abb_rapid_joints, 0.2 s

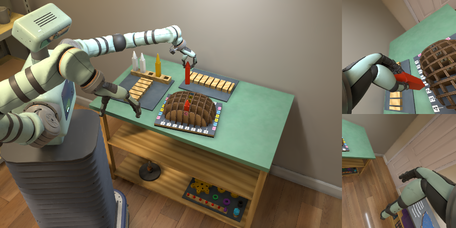R joints 39 140 -3 105 160 -88 45, 336 -352 601, 0 0 -100, 100 0 0, 81, tips 13 -10 103, 18 89 104, 3 90 105. L joints 53 58 -27 74 84 -86 39, 614 392 253, -6 0 -100, -100 2 6, 21, tips 10 -19 106, 18 -53 105, 4 -54 105. Torso joints 285. Base. Camera 443 -1022 1190, 4 74 -67, 100 -6 0
T_ROB_R: MoveAbsJ [39.5,140.4,-3.3,105.2,159.6,-87.5,44.9], vmax, fine, tool0;
T_ROB_R: g_MoveTo 80.6;
T_ROB_R: Set_thumb [12.6,-10.3,103.3];
T_ROB_R: Set_index [17.8,89.0,104.3];
T_ROB_R: Set_middle [3.4,89.6,105.3];
T_ROB_L: MoveAbsJ [53.4,58.2,-26.6,73.8,84.2,-86.3,39.4], vmax, fine, tool0;
T_ROB_L: g_MoveTo 21.2;
T_ROB_L: Set_thumb [10.4,-19.5,105.7];
T_ROB_L: Set_index [18.1,-52.6,105.2];
T_ROB_L: Set_middle [4.1,-53.9,104.8];
Set_torso [285.2];
Set_base [0.0,0.0,0.0];

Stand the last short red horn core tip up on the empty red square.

T_ROB_R: MoveAbsJ [39.5,140.4,-3.3,105.2,159.6,-87.6,44.9], vmax, fine, tool0;
T_ROB_L: MoveAbsJ [57.3,54.6,-27.0,69.5,87.1,-86.9,30.4], vmax, fine, tool0;
T_ROB_L: g_MoveTo 6.5;
T_ROB_L: Set_thumb [11.6,-32.0,103.5];
T_ROB_L: Set_index [17.5,-44.7,102.7];
T_ROB_L: Set_middle [3.3,-49.1,103.7];
Set_base [0.0,0.1,0.0];
